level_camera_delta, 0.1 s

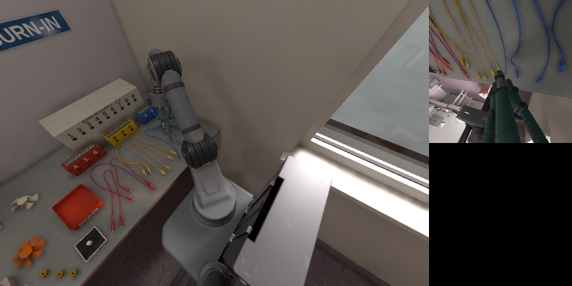R -258 623 516, 1 87 -49, -1 49 87, 24. Base. Camera 725, 0 82 58, 100 0 0

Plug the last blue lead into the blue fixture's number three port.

R507508500486464497500 B500500500
